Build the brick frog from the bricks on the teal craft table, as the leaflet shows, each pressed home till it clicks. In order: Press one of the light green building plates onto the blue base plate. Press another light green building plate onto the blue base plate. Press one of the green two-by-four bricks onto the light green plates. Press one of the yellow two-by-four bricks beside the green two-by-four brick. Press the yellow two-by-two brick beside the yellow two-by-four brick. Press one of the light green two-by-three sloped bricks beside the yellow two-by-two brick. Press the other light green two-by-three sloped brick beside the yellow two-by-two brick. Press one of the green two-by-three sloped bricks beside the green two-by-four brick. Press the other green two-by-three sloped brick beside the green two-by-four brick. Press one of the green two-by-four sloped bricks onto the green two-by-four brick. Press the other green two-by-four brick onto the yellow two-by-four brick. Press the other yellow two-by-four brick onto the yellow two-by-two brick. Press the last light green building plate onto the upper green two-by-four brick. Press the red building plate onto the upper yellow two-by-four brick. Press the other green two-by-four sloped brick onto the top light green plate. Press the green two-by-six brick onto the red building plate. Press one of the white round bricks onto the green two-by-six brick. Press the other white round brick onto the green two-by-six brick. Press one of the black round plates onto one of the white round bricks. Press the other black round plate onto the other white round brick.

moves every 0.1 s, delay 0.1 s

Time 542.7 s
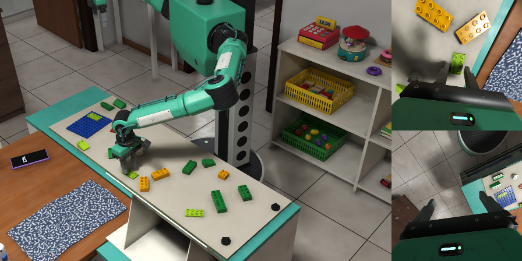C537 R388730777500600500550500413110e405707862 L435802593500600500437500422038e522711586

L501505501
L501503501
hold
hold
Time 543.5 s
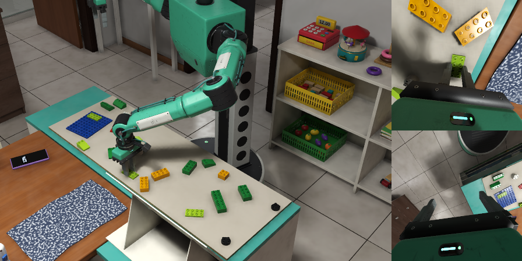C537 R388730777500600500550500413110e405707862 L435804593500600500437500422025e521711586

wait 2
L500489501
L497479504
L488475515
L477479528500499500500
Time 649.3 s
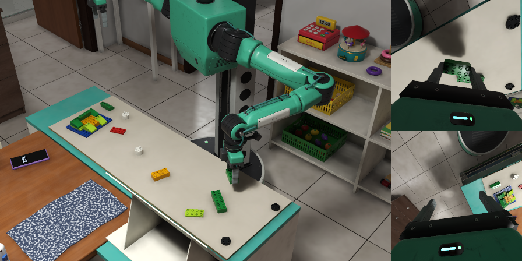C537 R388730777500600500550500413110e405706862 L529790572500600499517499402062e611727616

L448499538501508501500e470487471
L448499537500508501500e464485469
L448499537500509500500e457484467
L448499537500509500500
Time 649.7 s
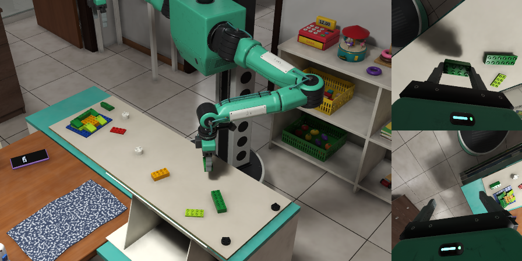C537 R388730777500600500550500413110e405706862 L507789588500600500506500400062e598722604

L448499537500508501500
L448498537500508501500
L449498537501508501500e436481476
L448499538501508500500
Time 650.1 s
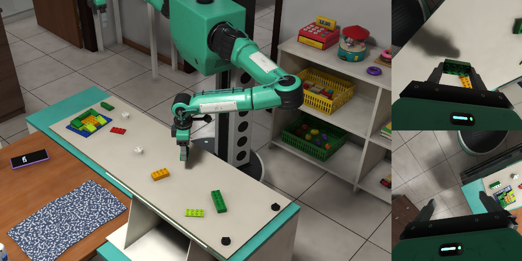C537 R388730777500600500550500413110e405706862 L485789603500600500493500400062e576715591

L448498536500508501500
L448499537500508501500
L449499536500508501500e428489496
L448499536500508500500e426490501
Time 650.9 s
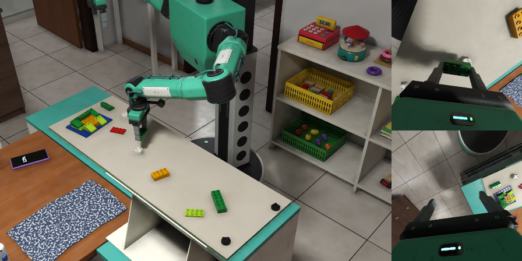C537 R388730777500600500550500413110e405707862 L444789633500600500472500404062e516705587

L449498537501508501500
L449498536500508501500e443502526
L449499536500508501500e443502531
L448499536500508501500e446503534
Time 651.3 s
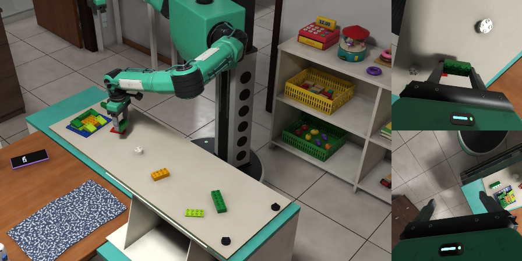C537 R388730777500600500550500413110e405707862 L422789649500600501460501408062e491706597

L448499536500508501500e450507536
L449499535500508501500e454509538
L452498533500508501500e458509539
L458499530500507501500e463510538
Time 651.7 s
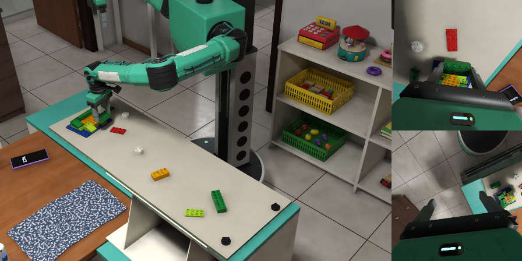C537 R388730778500600500550500413110e405706862 L398789667501600501448501414062e469707612

L468501522500505501500e474507530
L479503514500503501500
L490502505
hold
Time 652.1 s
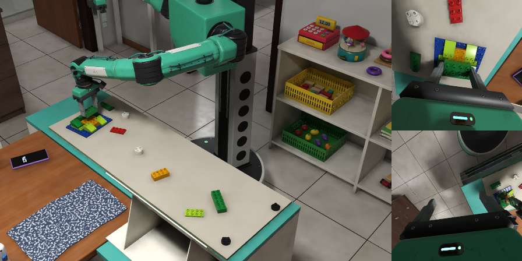C537 R388730778500600500550500413110e405707862 L384790677500600501442501419062e458710625

hold
hold
hold
hold
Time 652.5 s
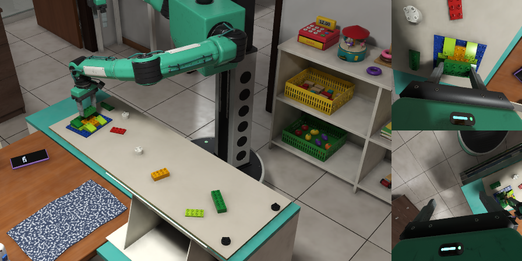C537 R388730777500600500550500413110e405707862 L383790678500600501442501419062e457711626

hold
L502500498
hold
L502499499
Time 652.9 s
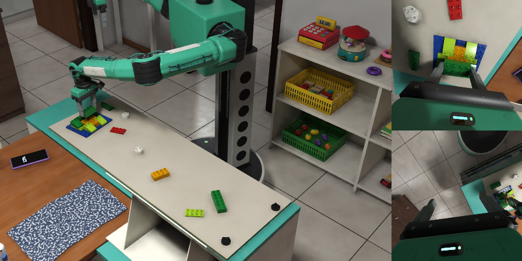C537 R388730777500600500550500413110e405707862 L383791677500600501442501419062e457711626

hold
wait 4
L501503500
L501507501500501500500
L500510501
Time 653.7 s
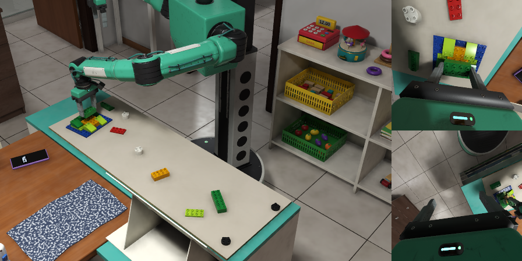C537 R388730777500600500550500413110e405707862 L383791677500600501442501419062e458711625

L500511500
L499510500
L499508500
L498506500
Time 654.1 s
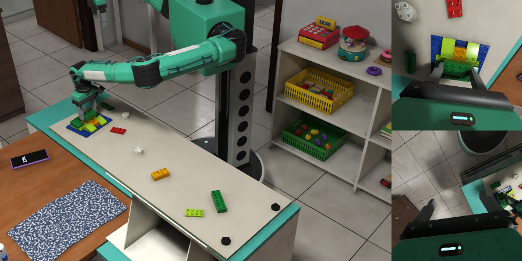C537 R388730777500600500550500413110e405707862 L382796678500600501441501419062e457714626

L499505499
L500508499
L501514499
L501515499
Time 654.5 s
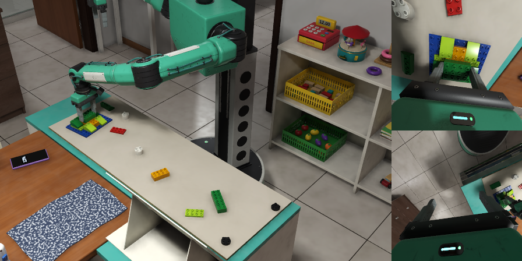C537 R388730778500600500550500413110e405707862 L382797677500600501441501419062e456716627

L501512499
L501506499
L501501499
L501499499
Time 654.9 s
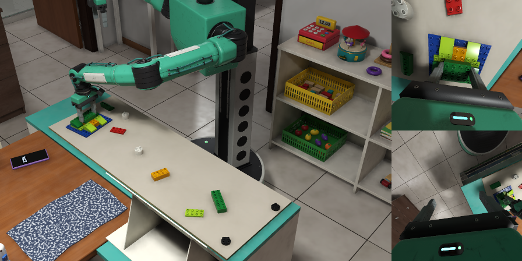C537 R388730778500600500550500413110e405707862 L382798677500600501441500419063e456717627

Le498499502
L502499500
hold
hold
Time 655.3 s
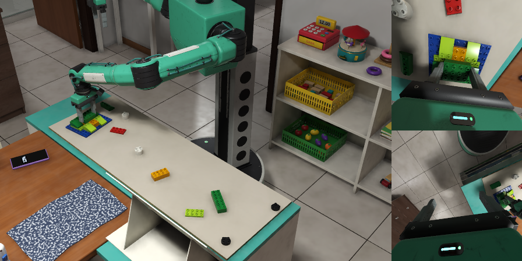C537 R388730777500600500550500413110e405706862 L381798677500600501441500419062e456716627

hold
hold
L502499500500500499514
hold
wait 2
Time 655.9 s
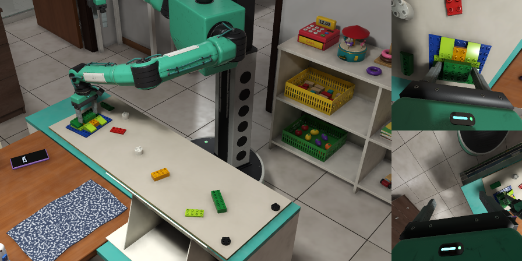C537 R388730777500600500550500413110e405706862 L382798677501600501441501419076e456716627

L501494499
L502485499
L508480492500501501500
L519482482500502500500e515487481
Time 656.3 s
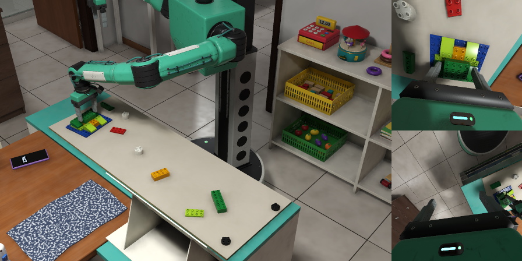C537 R388730777500600500550500413110e405706862 L382795677501600501441501419076e456715627

L531489469500504500500e525489470
L540495459500506500500e535492462
L546499454500507500500e541495460
L548499452500507500500e547495460
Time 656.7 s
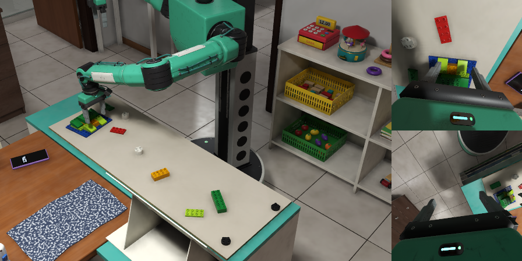C537 R388730777500600500550500413110e405706862 L395791663500600500436500423076e467710614

L548499452500506499500e550496463
L548500452500506499500e551498467
L548500451500507499500e552499471
L548499451500507500500e555499474
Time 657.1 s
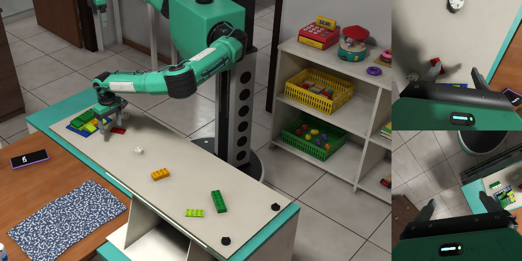C537 R388730777500600500550500413110e405707863 L414791643500600500429500430076e488707598

L547499452500507500500e558500477
L548500452500507499500e558502481
L547500452500507499500e558504485
L547500453500506499500e558503489
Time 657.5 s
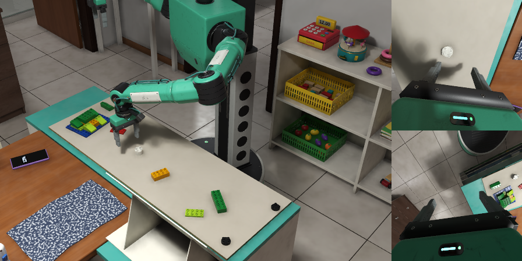C537 R388730777500600500550500413110e405707863 L433791622500600500422500438076e513707588

L547500453500506500500e558504493
L548499453500507500500e557504497
L546501454500507500500e554506500
L542505457500506499500e546506502
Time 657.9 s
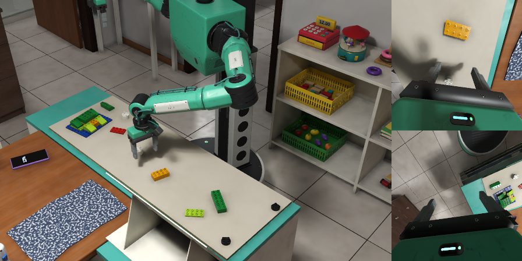C537 R388730777500600500550500413110e405706863 L453791602500600500416500446076e538709584

Re499500499 L534510465500504499500
L522515479499503500500e517507502
Re498503498 L511514490e505503501
L503506497
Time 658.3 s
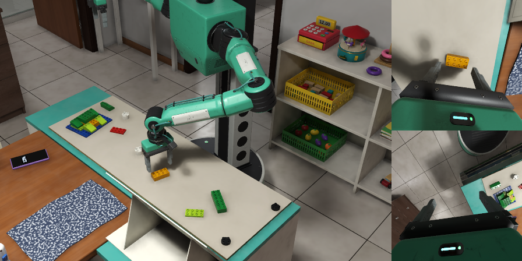C537 R388730777500600500550500413110e405706863 L465796589500600500413500451076e553713585

L501502500
L500498501500500500500
hold
hold
hold
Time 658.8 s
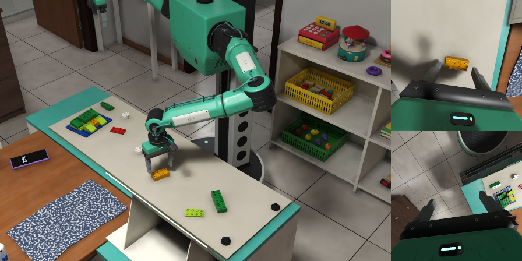C537 R388730777500600500550500413110e405706862 L465797589500600500413500451076e554712585

hold
hold
hold
hold
L500499501
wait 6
L501506501
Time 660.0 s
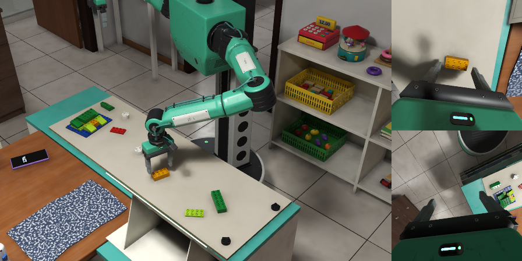C537 R388730777500600500550500413110e405706862 L465797589500600500413500451076e553712585

L501513501500501500500
L501516501
L500513501
L500509501
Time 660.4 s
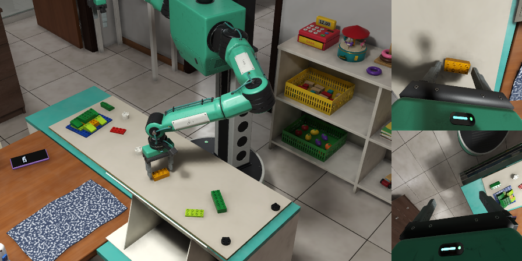C537 R388730777500600500550500413110e405706862 L465802589500600500413500452076e552713585

L501504500
L501501500
hold
L500499500500500500460
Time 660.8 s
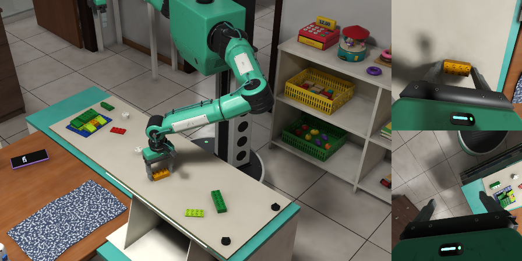C537 R388730777500600500550500413110e405706862 L465804589500600500412500452076e551714585

L500499500500500500460
L500499501500500500460
L501499501500500500490
L501499500500500500490
L501499500500500500490
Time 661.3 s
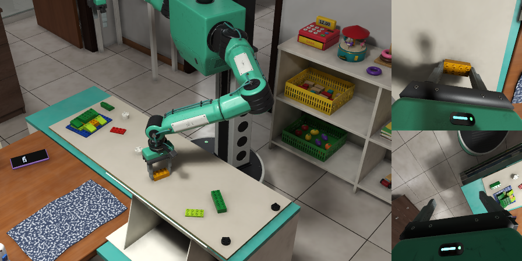C537 R388730777500600500550500413110e405706862 L465804589500600500412500452063e551714585

hold
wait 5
L500490501
L499480503
L492471510500498500500
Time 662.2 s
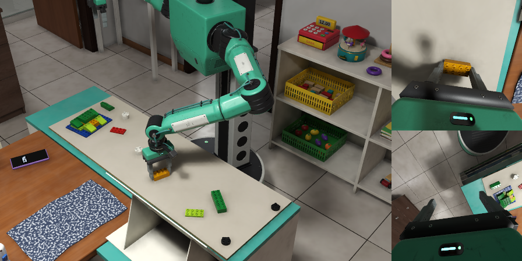C537 R388730777500600500550500413110e405706862 L464803589500600500412500452062e552714585

L483469519500497500500
L471474531500496500500e471489497
L463482539500494500500e456486498
L459490544500493500500
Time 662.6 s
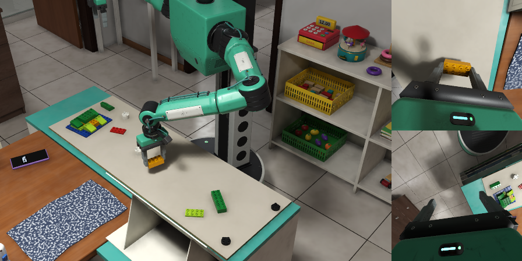C537 R388730777500600500550500413110e405706862 L460793594500600500414500449062e547711584

L458495545500493500500
L458497546500493500500
L459499545500493501500e444496508
L459499545501493501500e443498512
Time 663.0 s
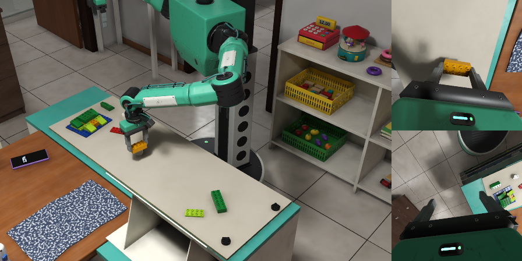C537 R388730777500600500550500413110e405707862 L440789615501600500420501440062e524707585

L458499545501493501500e444498515
L458500545500494501500e443502519
L458499545500494501500e444501523
L458499545500493501500e446501526
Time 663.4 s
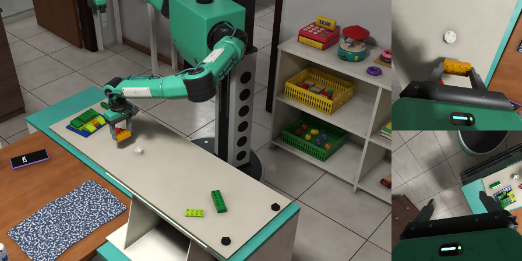C537 R388730777500600500550500413110e405706862 L422789634500600501427501432062e501706592

L458499545500493501500e448502529
L459499544500493501500
L459499544501493500500
L462499541501494501500
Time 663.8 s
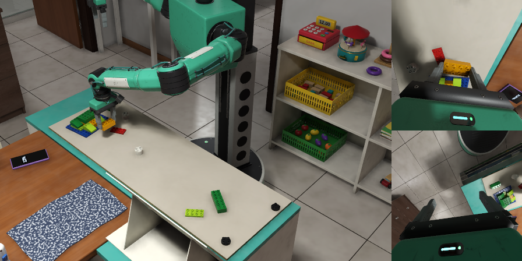C537 R388730777500600500550500413110e405707862 L405789654500600501434501425062e479707604

L466499537500495501500e464503533
L475502527500496501500
L483502518500497501500
L493503508
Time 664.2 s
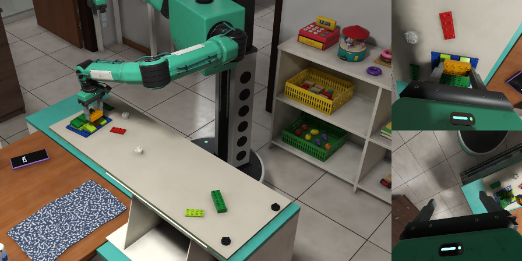C537 R388730778500600500550500413110e405706862 L390790669500600501440501420062e464709617

hold
L501499500
hold
hold
